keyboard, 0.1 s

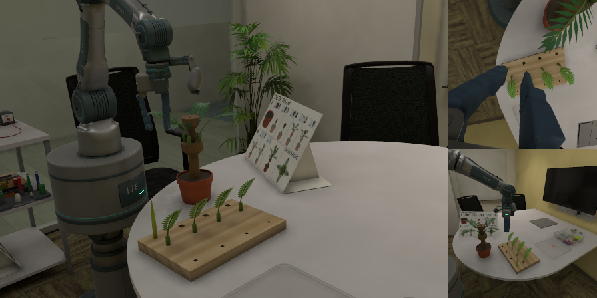R -184 326 1232, 1 100 1, 98 -1 18, 29. Base. Camera 652, -2 31 95, 100 5 0

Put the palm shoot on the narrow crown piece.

> a4 f16 s12 q3 x10
